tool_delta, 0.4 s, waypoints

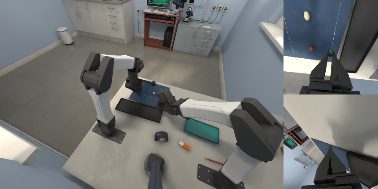R 184 605 405, -1 73 68, -39 62 -68, 0. L -12 583 490, 0 100 -1, -39 -1 -92, 13. Camera 641, 0 77 64, 100 0 0

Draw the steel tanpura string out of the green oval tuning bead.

R544497489500500500500 L500500500500500500497
